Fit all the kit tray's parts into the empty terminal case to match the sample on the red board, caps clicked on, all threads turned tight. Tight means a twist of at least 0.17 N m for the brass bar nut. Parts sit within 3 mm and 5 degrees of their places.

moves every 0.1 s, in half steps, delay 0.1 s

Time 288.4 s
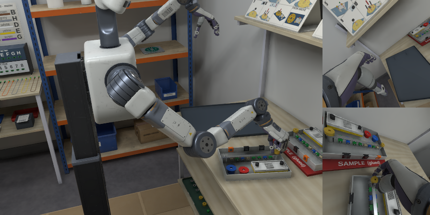C526 R610693518499600501587501451008t510531625i521563626m507545570r490542562l478541556e521655480 L549590631500600500403500477096t515512623i521394624m504394625r487393622l472396602e467587665

Rt505500500i497500500
Rt503498500i498503500
Rt502496500i499504500
Rt498497500i501503500
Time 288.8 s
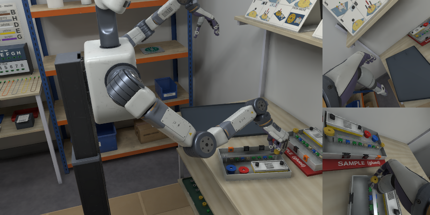C526 R610693518499600501587501451011t517529625i515565626m507545570r490542562l478541556e521655480 L549590631500600500403500477096t515512623i521394624m504394625r487393622l472396602e467587665

Rt491499500i507501500
Rt486503500i513497500
Rt485507500i514494500
Rt491508499i509493499
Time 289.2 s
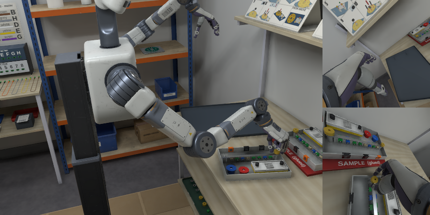C526 R610693518499600501587501451013t507528625i525566626m507545570r490542562l478541556e521655480 L549590631500600500403500477096t515512623i521394624m504394625r487393622l472396602e467587665

Rt499509499i501492499
Rt506510499i496490498
Rt508510499i494489498
Rt508506499i495493498
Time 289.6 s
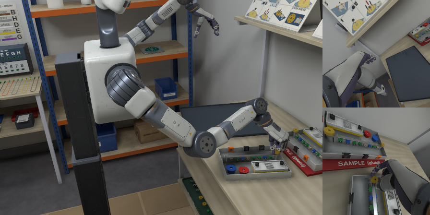C526 R610693518499600501587501451002t502535624i529559625m507545570r490542562l478541556e521655480 L549590631500600500403500477096t515512623i521394624m504394625r487393622l472396602e467587665

Rt509506499
Ri495494497
Rt510506498i494494497
Rt511506498i493494497
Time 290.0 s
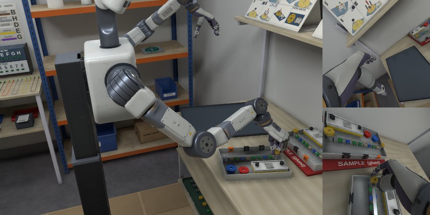C526 R610693518499600501587501451003t504534624i526560626m507545570r490542562l478541556e521655480 L549590631500600500403500477096t515512623i521394624m504394625r487393622l472396602e467587665

Rt512507497i493493497
Rt512509497i494492497
Rt511510497
hold
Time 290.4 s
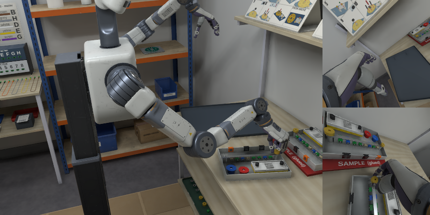C526 R610693518499600501587501451009t511530624i518563626m507545570r490542562l478541556e521655480 L549590631500600500403500477096t515512623i521394624m504394625r487393622l472396602e467587665

Rt503499500i498501500
Rt502496500i498504500
Rt500496500i499504500
Rt495498500i505503500
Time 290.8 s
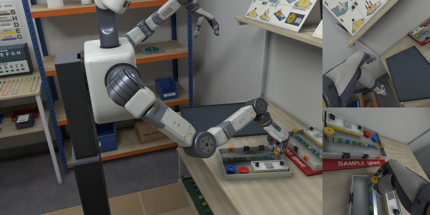C526 R610693518499600501587501451012t517528624i515565626m507545570r490542562l478541556e521655480 L549590631500600500403500477096t515512623i521394624m504394625r487393622l472396602e467587665

Rt488501500i511499500
Rt485506500i515495500
Rt488508500i512493500
Rt495509499i504492499
